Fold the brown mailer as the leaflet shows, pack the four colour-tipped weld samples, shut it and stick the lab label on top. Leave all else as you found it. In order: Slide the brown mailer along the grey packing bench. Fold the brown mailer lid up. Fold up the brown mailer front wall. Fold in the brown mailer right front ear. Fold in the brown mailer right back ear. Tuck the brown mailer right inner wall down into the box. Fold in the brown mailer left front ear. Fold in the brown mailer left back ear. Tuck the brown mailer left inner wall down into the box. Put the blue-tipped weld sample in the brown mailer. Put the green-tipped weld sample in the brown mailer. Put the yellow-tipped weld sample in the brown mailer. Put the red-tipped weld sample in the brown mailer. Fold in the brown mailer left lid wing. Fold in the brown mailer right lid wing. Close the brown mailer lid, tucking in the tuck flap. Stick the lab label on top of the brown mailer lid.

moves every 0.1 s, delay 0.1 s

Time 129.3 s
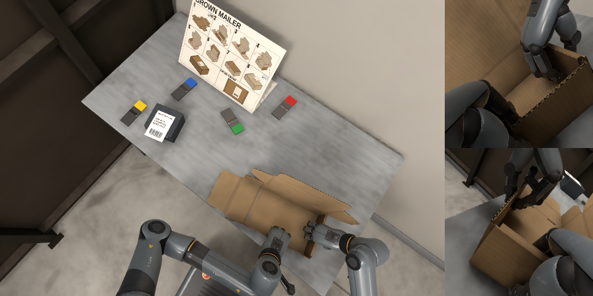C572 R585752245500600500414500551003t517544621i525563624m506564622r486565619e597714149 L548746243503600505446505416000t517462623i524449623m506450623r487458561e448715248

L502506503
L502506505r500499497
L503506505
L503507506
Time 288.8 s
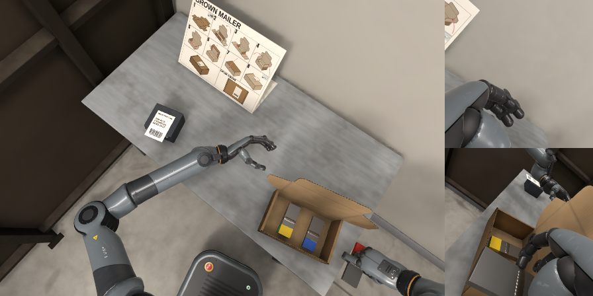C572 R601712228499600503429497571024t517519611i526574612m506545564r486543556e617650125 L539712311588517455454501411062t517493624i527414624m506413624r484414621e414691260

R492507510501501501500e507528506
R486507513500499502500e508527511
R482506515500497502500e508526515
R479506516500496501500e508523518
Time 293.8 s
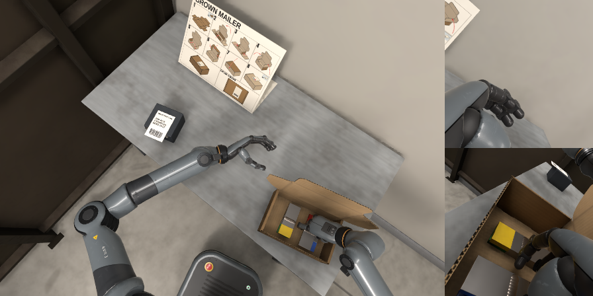C572 R581745252501600500420501560034t517512619i527581621m506544566r487542558e622687154 L539712311588517455454501411062t517493624i527414624m506413624r484414621e414691259

R495460501t500494501i500505500m500499507r500498506
R494457497500502500500m500500506r500499505
R494459493500504501500t500497500i500502500r500500504
R496473494
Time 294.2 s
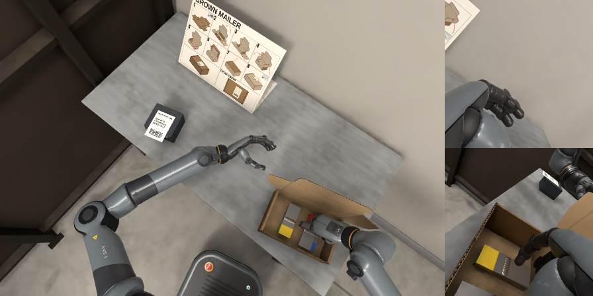C572 R579727251500600500422500562042t517507620i527586621m506543574r487540565e624679153 L539712311588517455454501411062t517493624i527414624m506413624r484414621e414691259

hold
Rm500500501
hold
hold
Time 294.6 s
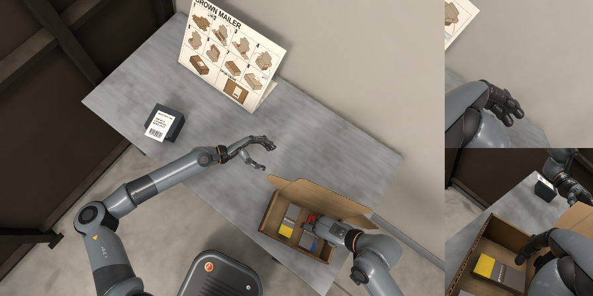C572 R578725251500600500422500563043t517506620i527587621m506543575r487540566e624678152 L539712311588517455454501411062t517493624i527414624m506413624r484414621e414691260

hold
hold
hold
R500500501
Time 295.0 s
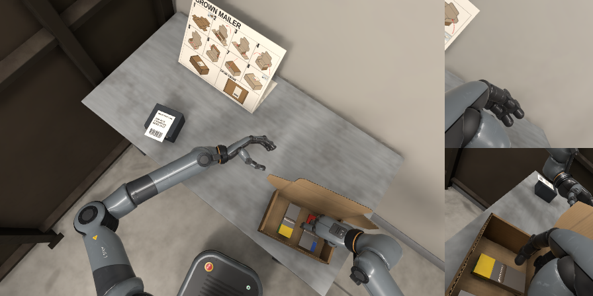C572 R578725251500600500422500563043t517506620i527587621m506543575r487540566e624678152 L539712311588517455454501411062t517493624i527414624m506413624r484414621e414691260

hold
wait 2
Rt500499500i500501500
Rt500495502i500506502m500501511r500499505
Rt500491503i501513503m500515534r500503526
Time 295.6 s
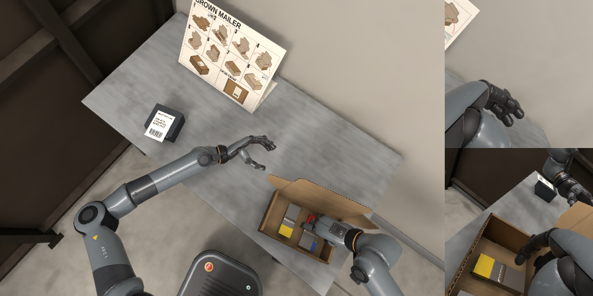C572 R578725251500600500422500563044t517505620i527588622m506543576r487540567e624678152 L539712311588517455454501411062t517493624i527414624m506413624r484414621e414691260

Rt500485502i501516502m500538545r498529550
Rt500487500i501508501m500557535r496557547
Ri501505499m500542515r496556526
Rm500524501r497537504
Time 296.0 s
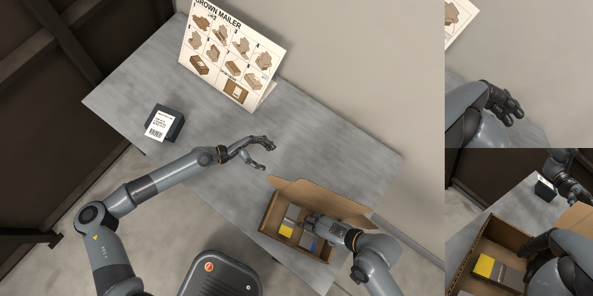C572 R578725251500600500422500563091t516489622i529604624m506589625r485579622e624678152 L539712311588517455454501411062t517493624i527414624m506413624r484414621e414691260

Rm500512499r498518498
Rr499509498
hold
hold
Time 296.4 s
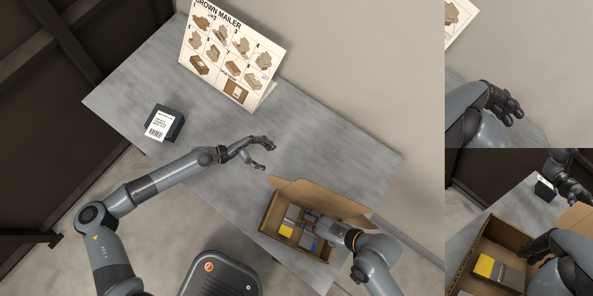C572 R578725251500600500422500563096t516488622i529603625m506607625r482607621e624678152 L539712311588517455454501411062t517493624i527414624m506413624r484414621e414691260

hold
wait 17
R494479496498507500500t500507502i500499500m500498500r500498500 L499500502
R490458494495515501500t500513502i499494501m500493500r501493500 L498500503
R489449494495518501500t500516501i499490500m500488500r501488500 L498499502
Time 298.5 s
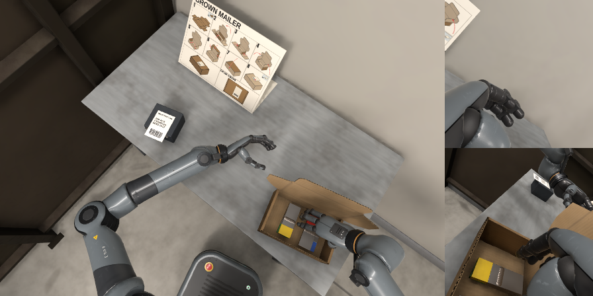C572 R576716250499600497429502571091t517494624i528598626m506604625r482604621e624674152 L538712312588517455454501411062t517493624i527414624m506413624r484414621e414691259

R489450497495518501500t500512500i499492499m500488500r501488500
R490452500496518501500t500510500m500488500r501488500
R492453504496518501500t500511500i499494499m500488500r501488500
R494455507497518500500t500514500i499490500m500488500r501488500
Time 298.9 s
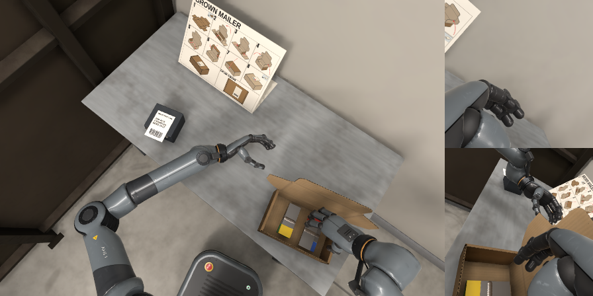C572 R572695249496600491451505587062t517510624i527589625m506588625r484588621e625666154 L538712312588517455454501411062t517493624i527414624m506413624r484414621e414691259

R495456510499518499500t500510500i499489500m500488500r501488500e501483519 L500500500
R497458513500518499500t500502500i499489500m500490500r501494500e499483520
R499462515500518499500t500501500i500495500m500495500r500495500
R500467518501518498500t500498500i500499500m500499500r500497500
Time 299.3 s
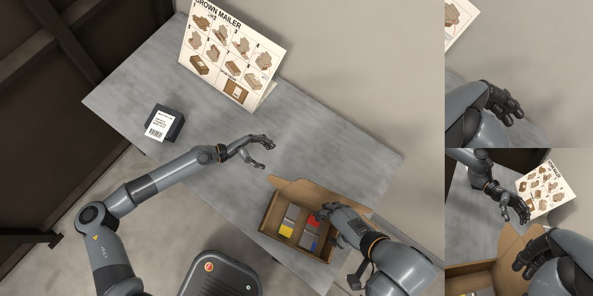C572 R570677254494599491476507597042t517518624i526576625m506575625r485577621e625659163 L538712312588517455454501411062t517493624i527414624m506413624r484414621e414691259

R502470520502518498500t501510498i500495499m500497499r500497500
R503475520503518498500t500501500i500497500m500498500
R504481520503518497500t501508499i500494499m500497499
R505488521503518497500t500497500i500501500m500500501
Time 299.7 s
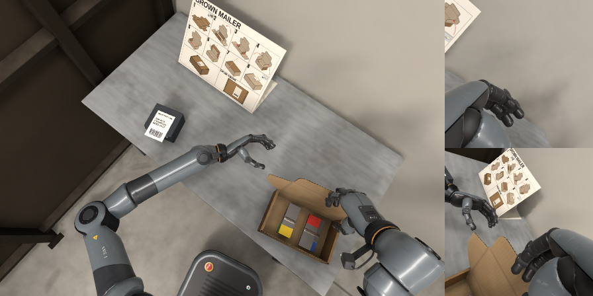C572 R572666263496600496504504600034t517522623i526572625m506573624r485574621e623654174 L538712312588517455454501411062t517493624i527414624m506413624r484414621e414691259

R506494521504517497500m500501500
R507502519503517497500
R507510518503518498500
R506519515502518498500
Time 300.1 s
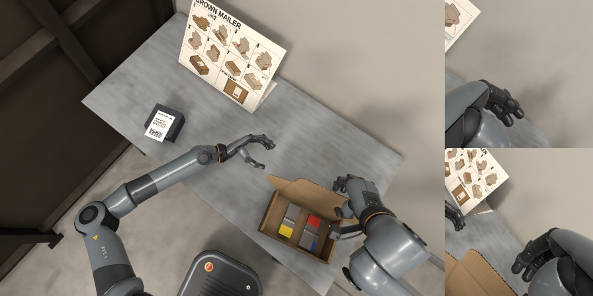C572 R575666272498600501530500595038t517520623i526574624m506574624r485574621e621654181 L538712312588517455454501411062t517493624i527414624m506413624r484414621e414691259

R506524512501517498500
R503517507500510498500
R501506502500503499500
hold
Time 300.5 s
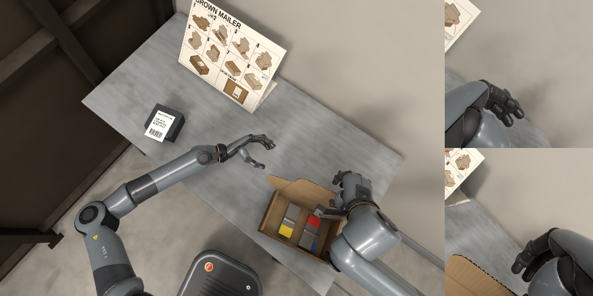C572 R576673275501600501545499589038t517520623i526574624m506574624r485574621e620655185 L538712312588517455454501411062t517493624i527414624m506413624r484414621e414691259

hold
R500511500t500502500i500498500m500498500r500497500
R500523500t500504500i500496500m500495500r500495500e502506495
R500529500i500496500r500495500
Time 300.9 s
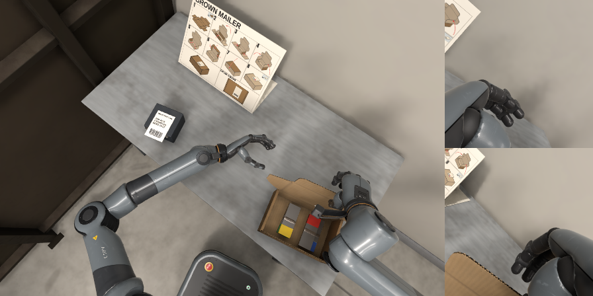C572 R576678275501600501545499589034t517521623i526572624m506572624r485571621e620657184 L538712312588517455454501411062t517493624i527414624m506413624r484414621e414691259

R501527500t500503500i500496500m500495500r500495500
R500527500t500503500i500496500m500495500r500495500
R499526500i500496500m500495500r500495500
R499516500t500503500i500496500m500495500r500494500
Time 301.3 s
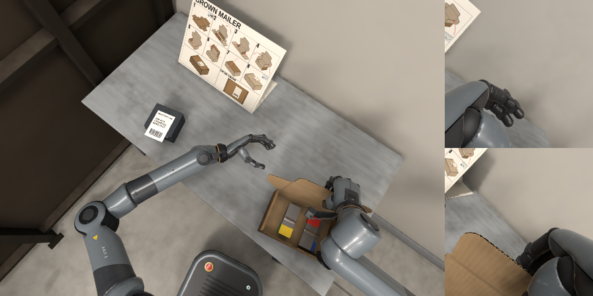C572 R577689275501600501545498589025t517525623i525567625m506566624r486565621e621662182 L538712312588517455454501411062t517493624i527414624m506413624r484414621e414691260

Rt500503500i500496500m500495500r500494500
R500500500t500503500i500496500m500495500r501494500
Rt500503500i500496500m500495500r501494500
Rt500503500i500495500m500495500r501494500
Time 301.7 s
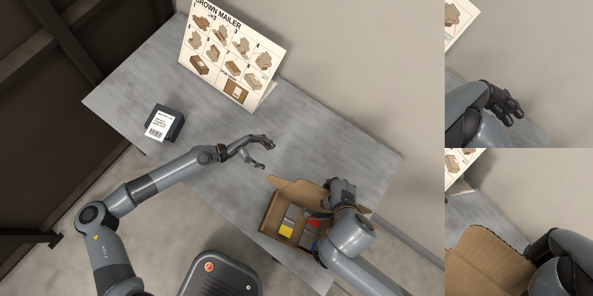C572 R576691276501600501545498589016t517528623i525562625m506559625r486558621e621663182 L538712312588517455454501411062t517493624i527414624m506413624r484414621e414691260

Rt500504500i500495500m500495500r501494500 L501500499
Rt500504500i500495500m500495500 L508500494
Rt500504500i500495500m500495500r500497499 L516500488500499500500
R500502499t500504500i500495500 L518499485
